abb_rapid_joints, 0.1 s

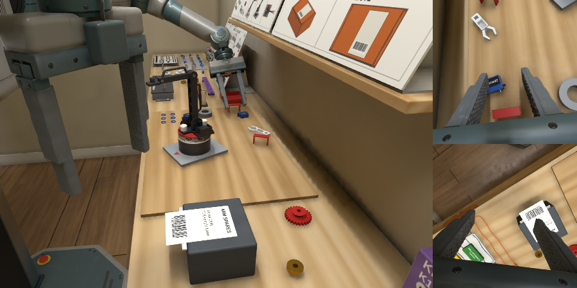R joints 99 73 -83 131 -78 100 -84, 423 -371 246, 0 0 -100, 59 80 0, 97. L joints 90 52 -115 78 138 -47 93, 692 298 59, 15 -61 -78, -99 -9 -12, 54. Torso joints 698. Camera 522 -689 433, 9 88 -47, 99 -10 0
T_ROB_R: MoveAbsJ [99.0,73.0,-82.9,131.4,-77.8,99.7,-84.0], vmax, fine, tool0;
T_ROB_R: g_MoveTo 97.1;
T_ROB_L: MoveAbsJ [90.1,51.8,-115.3,78.2,137.8,-46.7,93.1], vmax, fine, tool0;
T_ROB_L: g_MoveTo 54.3;
Set_torso [697.9];

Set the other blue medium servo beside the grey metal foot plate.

T_ROB_R: MoveAbsJ [98.8,73.0,-82.5,131.4,-77.6,100.0,-83.9], vmax, fine, tool0;
T_ROB_L: MoveAbsJ [88.6,50.9,-114.7,73.3,140.8,-47.5,98.7], vmax, fine, tool0;
Set_torso [696.4];
